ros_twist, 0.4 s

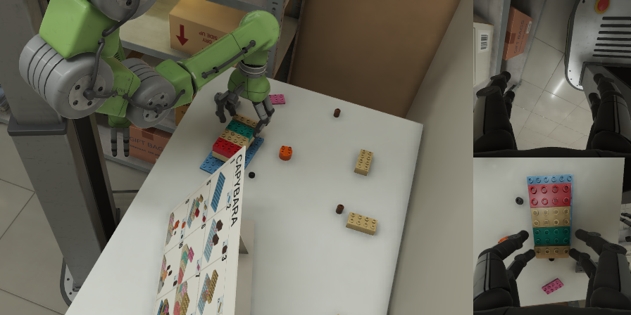R 315 -14 879, -7 -11 -99, -83 55 -1, 73, tips 18 -45 147, 18 45 146, -18 37 147, -18 -38 147. L -26 261 525, -8 13 -99, 0 -99 -13, 126, tips 18 74 147, 18 -74 147, -18 -74 147, -18 74 147. Base. Camera 172 -843 1815, 10 61 -79, 99 -8 6

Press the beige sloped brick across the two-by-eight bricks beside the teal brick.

right_twist: {linear: {x: 0.000, y: 0.003, z: -0.009}, angular: {x: 0.00, y: -0.02, z: 0.00}}
right_gripper: {position: 0.074}
right_thumb: {thumb_x: 0.000, thumb_y: 0.000, thumb_z: 0.000}
right_index: {index_x: 0.000, index_y: 0.000, index_z: 0.000}
right_middle: {middle_x: 0.000, middle_y: 0.000, middle_z: 0.000}
right_ring: {ring_x: 0.000, ring_y: 0.000, ring_z: 0.000}
left_twist: {linear: {x: 0.000, y: 0.000, z: 0.000}, angular: {x: 0.00, y: 0.00, z: 0.00}}
left_gripper: {position: 0.126}
left_thumb: {thumb_x: 0.000, thumb_y: 0.000, thumb_z: 0.000}
left_index: {index_x: 0.000, index_y: 0.000, index_z: 0.000}
left_middle: {middle_x: 0.000, middle_y: 0.000, middle_z: 0.000}
left_ring: {ring_x: 0.000, ring_y: 0.000, ring_z: 0.000}
cmd_vel: {linear: {x: 0.000, y: 0.000}, angular: {z: 0.000}}
